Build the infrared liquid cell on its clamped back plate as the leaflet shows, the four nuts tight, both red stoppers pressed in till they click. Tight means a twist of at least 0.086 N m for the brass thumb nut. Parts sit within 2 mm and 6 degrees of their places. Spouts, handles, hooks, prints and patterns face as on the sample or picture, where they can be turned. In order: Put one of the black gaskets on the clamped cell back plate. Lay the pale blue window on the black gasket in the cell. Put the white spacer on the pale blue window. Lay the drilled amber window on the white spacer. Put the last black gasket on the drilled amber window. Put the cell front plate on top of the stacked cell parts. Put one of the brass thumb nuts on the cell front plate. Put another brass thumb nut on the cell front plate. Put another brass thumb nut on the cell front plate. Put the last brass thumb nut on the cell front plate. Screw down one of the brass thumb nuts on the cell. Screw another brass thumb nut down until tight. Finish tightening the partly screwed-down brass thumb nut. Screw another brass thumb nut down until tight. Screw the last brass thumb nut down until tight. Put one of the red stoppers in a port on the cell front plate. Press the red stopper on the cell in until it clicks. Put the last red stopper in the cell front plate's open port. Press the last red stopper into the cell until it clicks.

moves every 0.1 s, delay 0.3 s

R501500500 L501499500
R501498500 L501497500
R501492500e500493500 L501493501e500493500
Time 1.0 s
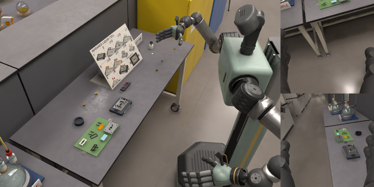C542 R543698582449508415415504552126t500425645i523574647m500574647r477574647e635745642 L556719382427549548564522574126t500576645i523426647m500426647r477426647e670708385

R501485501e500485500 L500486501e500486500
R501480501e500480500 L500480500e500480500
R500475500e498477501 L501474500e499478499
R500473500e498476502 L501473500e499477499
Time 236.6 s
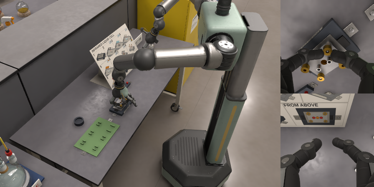C542 R507752644460590518540500592017t500482645i523603629m500516646r477602630e575658688 L471772521500600500403499476009t500514629i523412640m500487631r477412640e506657472

L500500498500525500500t500486491i500502501m500524483r500502501
L500500498500524500500e499500501
L500500498500525500500t500486490i500502501m500525482r500502501
L500500498500523500500e500502503
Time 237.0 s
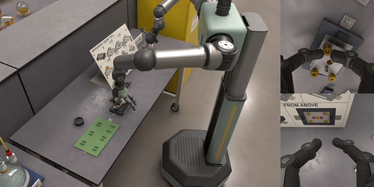C542 R507752644460590518540500592017t500482645i523603629m500516646r477602630e575659688 L471772521500600500401500512009t500514629i523415641m500487631r477415641e506657472

L500500498500514500500t500485490i500503502m500526481r500502501
Lt500484489m500527480r500502501
L500500498500501500500
Li500502501m500528479r500503502
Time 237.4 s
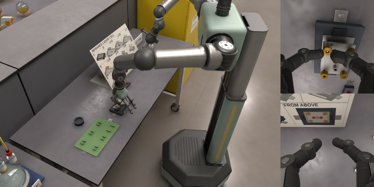C542 R507752644460590518540500592017t500482645i523603629m500516646r477602630e575659688 L471773521500600500411500545009t500514629i523417642m500487631r477417642e506657472

Lt500483488i500502501m500529478
L500500498500501500500
L500500498501509500500i500502501m500529477r500502501
L500500498501517500500e500505497
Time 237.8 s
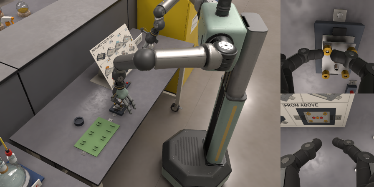C542 R507752644460590518540500592017t500482645i523603629m500516646r477602630e575659688 L471773521500600500411500547009t500514629i523419644m500487631r477419644e506657472

L500500498500520500500
L500500498500521501500
L500500498500521501500e500501503
L500500498500521500500e500505500
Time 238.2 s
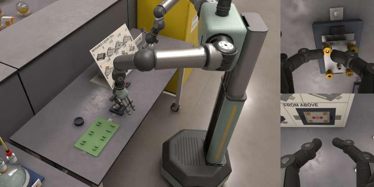C542 R507752644460590518540500592017t500482645i523603629m500516646r477602630e575659688 L471772521500600500420500561009t500514629i523421645m500487631r477421645e506657472

L500500499500522500500
L500500499500520500500
L500500499500513500500
hold
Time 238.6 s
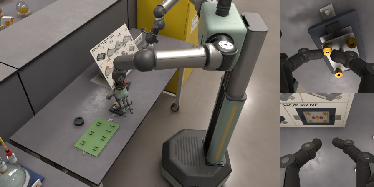C542 R508752644460590518540500592017t500482645i523603629m500516646r477602630e575659688 L471772521500600500443500582009t500514629i523421645m500487631r477421645e506657471

hold
L500500499500509500500e499503500
L500500499500518500500e500507500
L500500499500521500500
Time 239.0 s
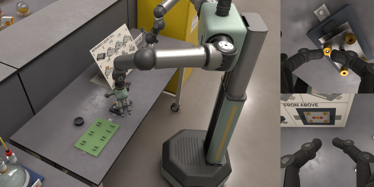C542 R507752644460590518540500592017t500482645i523603629m500516646r477602630e575659688 L471773521500600500457500590009t500514629i523421645m500487631r477421645e506656472

L500500499500521500500
L500500499500513500500
hold
L500500499501501500500
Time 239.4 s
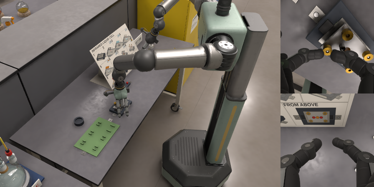C542 R508752644460590518540500592017t500482645i523603629m500516646r477602630e575659688 L471772521500600500480500598009t500514629i523421645m500487631r477421645e506657472

hold
hold
L500500500500505501500
L500500500500510501500e500504502
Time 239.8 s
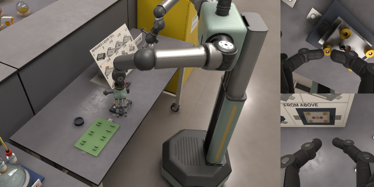C542 R507752644460590518540500592017t500482645i523603629m500516646r477602630e575659688 L471772521500600500488500599009t500514629i523421645m500488631r477421645e506656472

L500500500500512500500e500507500
L500500500500511500500
L500500500500507500500
L501500500500503500500
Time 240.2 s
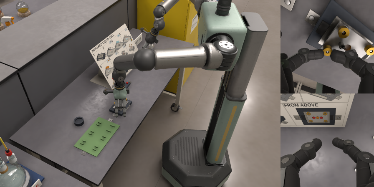C542 R507752644460590518540500592017t500482645i523603629m500516646r477602630e575658688 L471772521500600500497500600009t500514629i523421645m500488631r477421645e506657472

hold
hold
L501500500500509500500
L501500500500518500500
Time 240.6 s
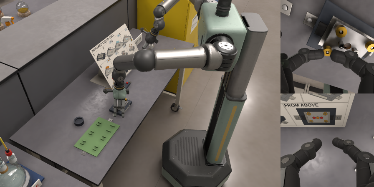C542 R507752644460590518540500592017t500482645i523603629m500516646r477602630e575659688 L471772521500600500506500600008t500514629i523421645m500488631r477421645e506657472

L501500500500521500500e499504500
L501500500500521500500
L501500500501521500500
L501500500500522500500
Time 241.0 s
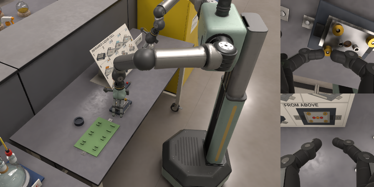C542 R507752644460590518540500592017t500482645i523603629m500516646r477602630e575659688 L471773521500600500522500597008t500514629i523421645m500488631r477421645e506656472

L501500500500522500500
L501500500500522500500
L501500500500521500500
L501500500500520500500
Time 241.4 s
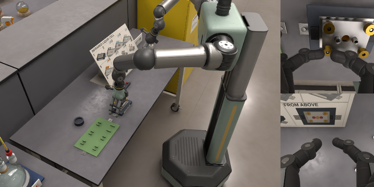C542 R507752644460590518540500592017t500482645i523603629m500516646r477602630e575658688 L471773521500600500554500584008t500514629i523421645m500488631r477421645e506655473

L501500500500513500500
hold
hold
L501500500501500500500t500487491i500501500m500523484r500501500
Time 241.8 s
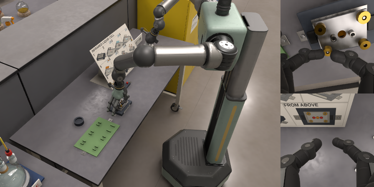C542 R507752644460590518540500592017t500482645i523603629m500516646r477602630e575658688 L471773521500600500573500568008t500514629i523421645m500488631r477421645e506654474

L501499500501498500500t500495497m500509495
L501498500500498501500t500501500i500499500m500500501r500499500
L501496500500497501500i500499500m500499500r500499500
L501493500500494500500t500501500
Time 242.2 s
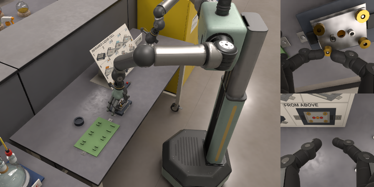C542 R507752644460590518540500592017t500482645i523603629m500516646r477602630e575658688 L471772521500600500573500568008t500514630i523422645m500488631r477422645e506653474

L501492499500490500500t500502500m500498499
L501493499500478500500t500504500i500491495m500496500r500490495
L500495498500464500500i500486492m500496500r500486492
L499496499500454500500i500483489r500486492
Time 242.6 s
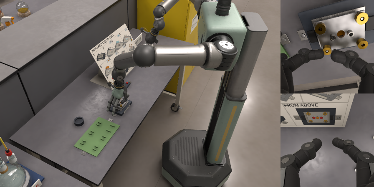C542 R507752644460590518540500592017t500482645i523603629m500516646r477602630e575658688 L471771521500600500568500573009t500515629i523421645m500488631r477421645e506653474

L499497500500448499500i500487491m500499499r500488492
L499497501500446499500i500489492r500490492
L499497500500446500500r500494495
L499498500500446500500i500496496
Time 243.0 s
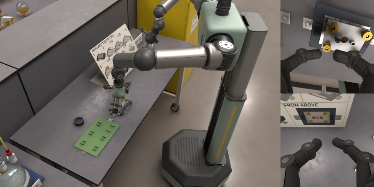C542 R507752644460590518540500592017t500482645i523603629m500516646r477602630e575658688 L470769522500600500508500600017t500518629i523405635m500484631r477406636e507657470

L498498500500446500500i500498498r500496496
L498498500499446500500
L498499500499445500500
L498499501500446500500r500498498
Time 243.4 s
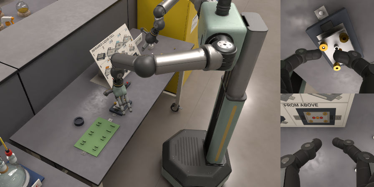C542 R507752644460590518540500592017t500482645i523603629m500516646r477602630e575658688 L469768522500600500441500581017t500518629i523399630m500484630r477402633e507662468

L498499501500445500500e500511503
L498499500500446500500r500498498
L498499501500446500500e500505504
L498499500500445500500e499502505
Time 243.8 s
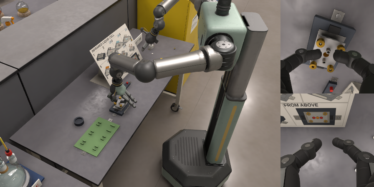C542 R507752644460590518540500592017t500482645i523603629m500516646r477602630e575658688 L468767523500600500401500512017t500518629i523398629m500484630r477403634e508668467

L498499501500445500500e499501505
L498500501500446500500r500495496e498502507
L498499501500445500500e498500507
L498499501500446500500e498494507
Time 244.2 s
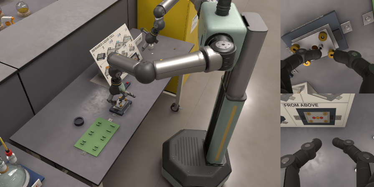C542 R507752644460590518540500592017t500482645i523603629m500516646r477602630e575658688 L467767523500600500424500435017t500518629i523398629m500484630r477405635e508670468

L497499500500446500500r500496496e498495507
L497499501500445500500r500497497e498498508
L498500501500445500500r500497497e500499505
L498500500500445500500e500501504
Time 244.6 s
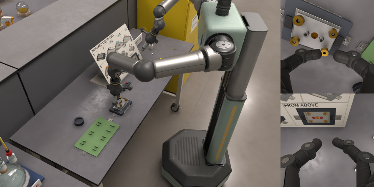C542 R507752644460590518540500592017t500482645i523603629m500516646r477602630e575659688 L465767524500600500495500400017t500518629i523398629m500484630r477400632e507669470

L498500500500446500500e498502507
L498500501500446500500e500503505
L498500501500447500500e500503505
L498501501500451500500e499502507
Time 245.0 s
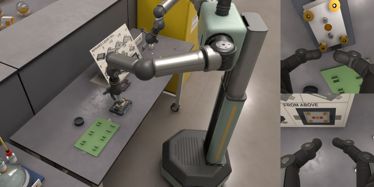C542 R507752644460590518540500592017t500482645i523603629m500516646r477602630e575659688 L463768525500600500577500437017t500518629i523398629m500484630r477401632e507669472

L499501501500459500500
L500503500500471500500r500496496
L500503499500482500500
L500501499500491501500
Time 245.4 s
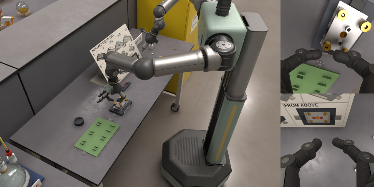C542 R507752644460590518540500592017t500482645i523603629m500516646r477602630e575659688 L462768526500600500600500503017t500518629i523398629m500484630r477401632e506670474

hold
L501499499500500500500
L501499499
hold
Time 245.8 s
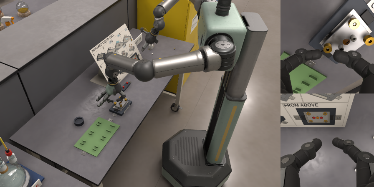C542 R507752644460590518540500592017t500482645i523603629m500516646r477602630e575659688 L462769526500600500598500521017t500518629i523398629m500484630r477401632e507672474

hold
L502502498
L502505498
L502506499
L501505499t500498500m500502500r500497497
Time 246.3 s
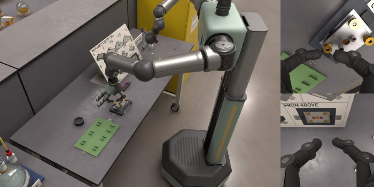C542 R507752644460590518540500592017t500482645i523603629m500516646r477602630e575659688 L462769526500600500598500520017t500518629i523398629m500484630r477401632e507672474

L501503499500501500500t500495500m500505500
hold
L501500499500502500500t500495500m500505500
L501499499500507500500t500496500m500499500
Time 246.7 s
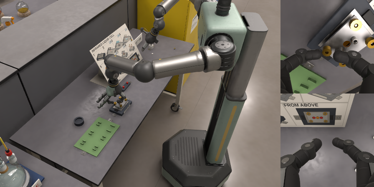C542 R507752644460590518540500592017t500482645i523603629m500516646r477602630e575659688 L462772526500600500598500520014t500517629i523398629m500485630r477401632e507674474

L501499499501526500500t500500499m500502499
L501500499501546500500t500499498i500505504m500505497r500499499e497488506
L501500499500554501500i500506505r500501501
L501500499500556501500i500506505m500505498r500502502
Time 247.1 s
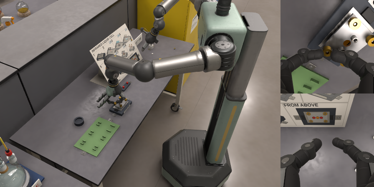C542 R507752644460590518540500592017t500482645i523603629m500516646r477602630e575659688 L462772526500600500600500510010t500514630i523398629m500487631r477401633e507673475

L502499499500558500500t500498499i500506505r500502502
L502499499500557500500i500506505r500502502e499485508
L501500499500557500500i500507505
L501499499500557500500r500502501
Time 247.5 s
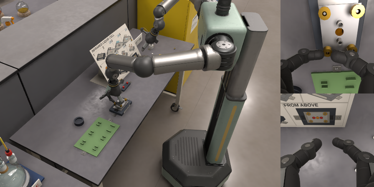C542 R507752644460590518540500592017t500482645i523603629m500516646r477602630e575659688 L462772526500600500568500427009t500515629i523404634m500488630r477404635e506667476

L501499499501556500500i500502501e498486509
L501500499501557500500i500502501r500502501e498491507
L501500498500557501500i500503501r500504503e499498503
L501500498500557501500i500503502r500505503e499500502
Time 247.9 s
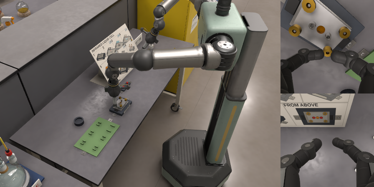C542 R507752644460590518540500592017t500482645i523603629m500516646r477602630e575659688 L462772526500600500500500400009t500515629i523410639m500488630r477407637e505662479

L501500498500557500500e499502502
L501500499500557500500r500502501e499502503
L501500499500557500500r500502501e499502503
L501500499500557500500e499503503
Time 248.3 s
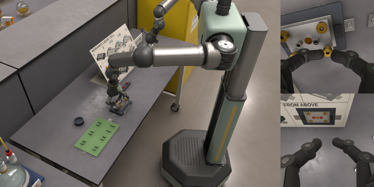C542 R507752644460590518540500592017t500482645i523603629m500516646r477602630e575658688 L462772526500600500424500434009t500515629i523413640m500488630r477411639e505658480

L501499499500557501500e499501501
L501500499500557501500e499501501
L501500499500557500500e499502503
L501500499500556500500e500502503
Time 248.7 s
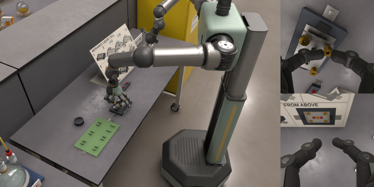C542 R507752644460590518540500592017t500482645i523603629m500516646r477602630e575659688 L462772526500600500401500514009t500515629i523413641m500488630r477413640e505659480

L501500499500557500500e500502503
L501500499500556500500e499503502
L501500500500557500500e499502503
L501500500501557500500e500502502
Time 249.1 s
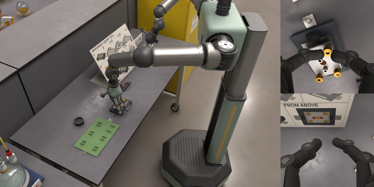C542 R507752644460590518540500592017t500482645i523603629m500516646r477602630e575658688 L462772525500600500446500584009t500515629i523413641m500488630r477413641e505658480

L501500500501557500500
L501500500500554500500e499493508
L502499500500534501500
hold
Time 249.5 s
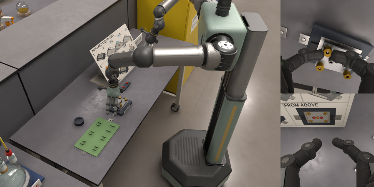C542 R507752644460590518540500592017t500482645i523603629m500516646r477602630e575659688 L462772525500600500527500596009t500515629i523413641m500488630r477413641e505659480

L502500499500502500500
hold
hold
L502499500500498500500t500499499m500503498
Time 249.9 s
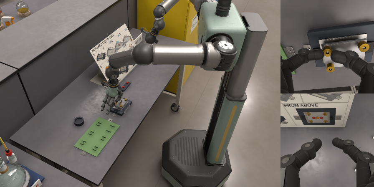C542 R507752644460590518540500592017t500482645i523603629m500516646r477602630e575659688 L462772525500600500563500578009t500514629i523413641m500488630r477413641e505656482

L502499500501492500500t500499500m500501500
L502498500501473500500t500501500m500499500
L502497499500454500500e499520490
L501498498500444500500t500502500
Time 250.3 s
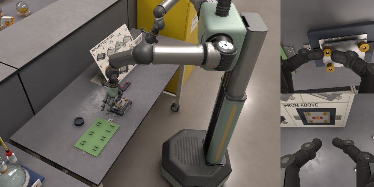C542 R507752644460590518540500592017t500482645i523603629m500516646r477602630e575659688 L462772525500600500562500579009t500514628i523413641m500487630r477413641e505656482

L501499498500443499500t500502500m500499499
L501500499500443499500t500503500i500496498m500497500r500496498
L501500500500444500500i500490494r500490494e501513498
L500499499499443500500i500490492r500488492
